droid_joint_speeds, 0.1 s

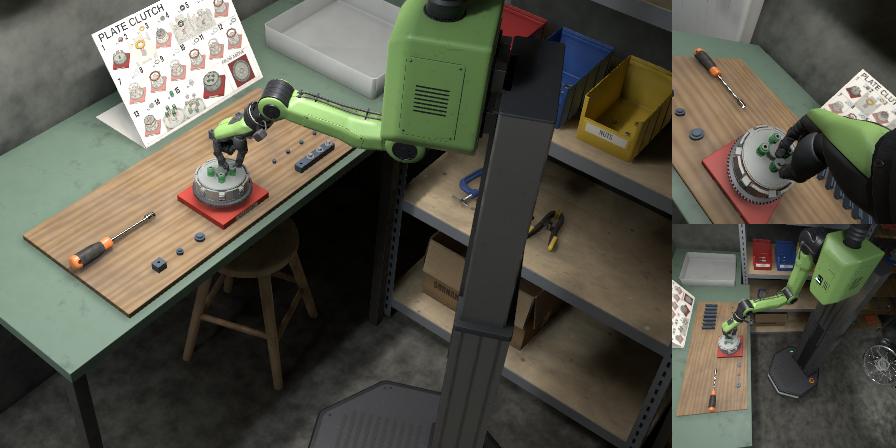R joints 1 5 101 -66 9, 496 -197 972, 0 0 -100, 99 -12 0, 0, tips 6 36 124, 23 58 125, 6 44 77, -10 41 67. Torso joints 928. Base. Camera -66 1321 2317, 15 -71 -69, -97 -24 4

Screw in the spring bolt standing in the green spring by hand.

[0.00, 0.00, 0.00, 0.00, 0.00, 0.99, 0.024, -0.013, 0.001, 0.000, 0.000, 0.000, 0.000, 0.000, 0.000, 0.000, 0.000, 0.000, 0.000, 0.000, 0.000, 0.00]
